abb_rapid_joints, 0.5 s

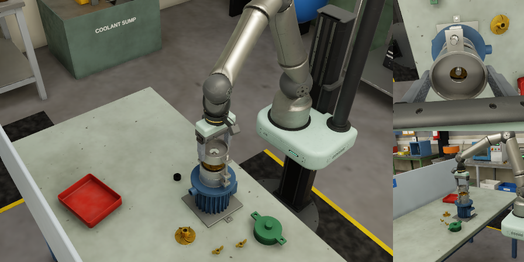R joints 24 17 39 105 -12 63 -68, 496 66 250, 0 0 -100, 100 -6 0, 86. Torso joints 462. Base. Camera 1121 710 1117, -49 -57 -66, -76 65 1
MoveAbsJ [24.5,16.9,39.1,104.8,-11.9,62.7,-67.5], vmax, fine, tool0;
g_MoveTo 85.6;
Set_torso [461.5];
Set_base [0.0,0.0,0.0];

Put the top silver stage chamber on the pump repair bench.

MoveAbsJ [28.0,11.7,38.9,97.1,-7.6,74.1,-74.1], vmax, fine, tool0;
g_MoveTo 75.4;
Set_base [0.0,-0.1,0.0];
